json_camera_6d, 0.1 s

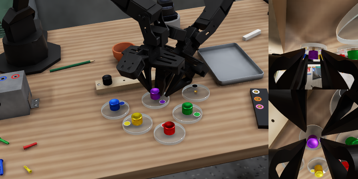R 52 2 867, 9 82 57, 82 26 -50, 31. L 72 -1 887, -56 82 -5, 64 40 -66, 36. Camera 1258, -9 -81 -57
{"right": {"position": [0.052, 0.002, 0.867], "rotation": [0.560, -0.515, 0.648, 0.823, 0.263, -0.503], "gripper": 0.031}, "left": {"position": [0.072, -0.001, 0.887], "rotation": [0.525, 0.403, 0.750, 0.637, 0.397, -0.660], "gripper": 0.036}}

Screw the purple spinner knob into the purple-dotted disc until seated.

{"right": {"position": [0.052, 0.002, 0.867], "rotation": [0.170, -0.578, 0.798, 0.982, 0.028, -0.189], "gripper": 0.031}, "left": {"position": [0.072, -0.001, 0.887], "rotation": [0.525, 0.403, 0.750, 0.638, 0.397, -0.660], "gripper": 0.036}}
